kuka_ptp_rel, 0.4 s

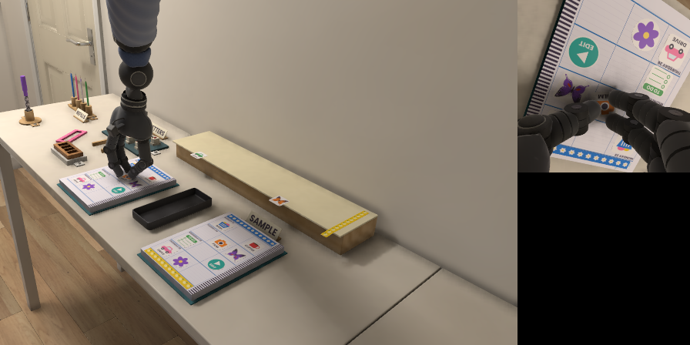R joints 96 22 -117 100 -57 8 48, 712 6 -12, -9 15 -98, -49 85 18, 6, tips 0 -15 176, 15 14 179, -15 13 178. Torso joints 787. Camera 380 -1062 530, 51 74 -44, 84 -55 5

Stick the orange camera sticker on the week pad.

PTP_REL {A1 -0.86, A2 0.88, A3 1.39, A4 1.19, A5 -0.42, A6 -2.16, A7 7.41}
GRIP(7.2)
